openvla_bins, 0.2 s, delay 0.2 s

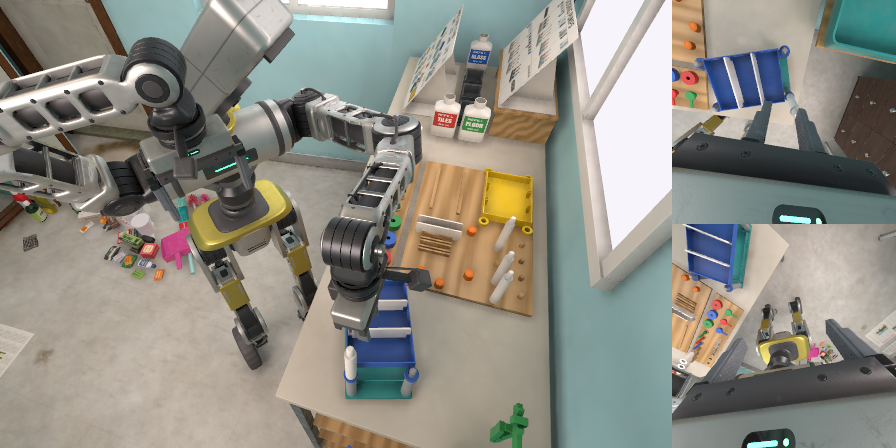R -199 -45 593, 4 62 78, -85 43 -30, 110. L 52 162 613, 17 66 73, -36 73 -57, 34. Base. Camera 929, -4 -62 -78

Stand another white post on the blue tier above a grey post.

128 128 128 128 128 128 255 157 121 149 129 127 131 80 128 128 128
